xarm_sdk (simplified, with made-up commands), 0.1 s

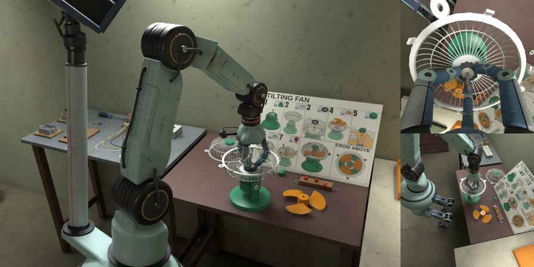R 384 -50 148, 1 0 -100, 98 19 1, 30, tips 0 -21 143, 23 10 145, -19 14 145. Base. Camera -505 -633 797, 66 60 -45, 65 -76 -5
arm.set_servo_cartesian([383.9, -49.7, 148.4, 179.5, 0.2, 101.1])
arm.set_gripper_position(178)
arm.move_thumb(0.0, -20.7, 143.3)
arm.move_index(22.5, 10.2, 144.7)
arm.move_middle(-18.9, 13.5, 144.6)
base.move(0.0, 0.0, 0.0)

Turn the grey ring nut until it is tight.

arm.set_servo_cartesian([382.3, -48.6, 139.4, 179.9, 0.0, 92.8])
arm.set_gripper_position(89)
arm.move_thumb(0.0, -5.1, 135.5)
arm.move_index(-4.0, -2.4, 129.8)
arm.move_middle(3.9, -2.3, 130.1)
base.move(0.1, 0.0, 0.0)
